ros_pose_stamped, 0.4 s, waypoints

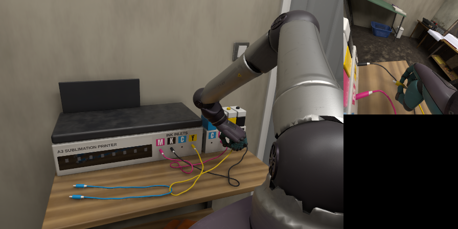R 501 -303 868, 11 -15 -98, -79 -61 0, 0, tips 17 36 106, 19 55 108, 7 45 62, -10 42 56, -22 42 51. Base. Camera -62 277 1296, 82 -45 -35, -48 -88 2
pose: {position: {x: 0.5009, y: -0.3027, z: 0.8683}, orientation: {x: 0.893, y: -0.441, z: 0.083, w: 0.041}}
gripper: {position: 0.0000}
thumb: {thumb_x: 0.0174, thumb_y: 0.0357, thumb_z: 0.1059}
index: {index_x: 0.0186, index_y: 0.0554, index_z: 0.1084}
middle: {middle_x: 0.0068, middle_y: 0.0448, middle_z: 0.0625}
ring: {ring_x: -0.0098, ring_y: 0.0422, ring_z: 0.0564}
little: {little_x: -0.0219, little_y: 0.0417, little_z: 0.0508}
base: {forward: 0.0000, left: 0.0000, turn_left: 0.000}

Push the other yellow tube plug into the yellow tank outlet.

pose: {position: {x: 0.5159, y: -0.3453, z: 0.8727}, orientation: {x: 0.975, y: -0.204, z: 0.090, w: 0.015}}
thumb: {thumb_x: 0.0195, thumb_y: 0.0533, thumb_z: 0.0957}
index: {index_x: 0.0223, index_y: 0.0391, index_z: 0.0971}
middle: {middle_x: 0.0069, middle_y: 0.0449, middle_z: 0.0625}
ring: {ring_x: -0.0099, ring_y: 0.0423, ring_z: 0.0563}
little: {little_x: -0.0213, little_y: 0.0410, little_z: 0.0514}
base: {forward: 0.0001, left: 0.0001, turn_left: 0.000}
